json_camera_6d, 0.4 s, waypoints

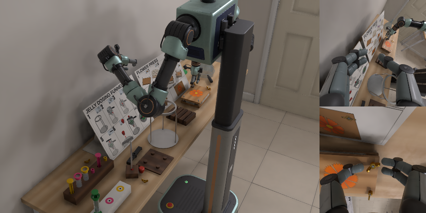R 229 -142 2330, -1 83 56, 37 -52 77, 36, tips 0 -27 130, 12 26 130, -12 26 131. L -156 -211 1820, 34 9 93, 93 -18 -32, 25, tips 0 22 145, 12 -20 146, -12 -21 146. Base. Camera 1229, 1 -83 -56
{"right": {"position": [0.229, -0.142, 2.330], "rotation": [-0.929, -0.210, 0.304, 0.369, -0.517, 0.772], "gripper": 0.036, "thumb": [0.000, -0.027, 0.130], "index": [0.012, 0.026, 0.130], "middle": [-0.012, 0.026, 0.131]}, "left": {"position": [-0.156, -0.211, 1.820], "rotation": [-0.141, -0.979, 0.146, 0.929, -0.182, -0.323], "gripper": 0.025, "thumb": [0.000, 0.022, 0.145], "index": [0.012, -0.020, 0.146], "middle": [-0.012, -0.021, 0.146]}, "base": [0.000, 0.000, 0.000]}

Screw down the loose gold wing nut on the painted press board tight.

{"right": {"position": [0.229, -0.142, 2.330], "rotation": [-0.879, 0.263, -0.398, -0.477, -0.494, 0.727], "gripper": 0.034, "thumb": [0.000, -0.025, 0.129], "index": [0.012, 0.024, 0.130], "middle": [-0.012, 0.024, 0.131]}, "left": {"position": [-0.156, -0.211, 1.820], "rotation": [-0.141, -0.979, 0.146, 0.929, -0.182, -0.323], "gripper": 0.026, "thumb": [0.000, 0.022, 0.145], "index": [0.012, -0.020, 0.146], "middle": [-0.012, -0.021, 0.146]}, "base": [0.000, 0.000, 0.000]}
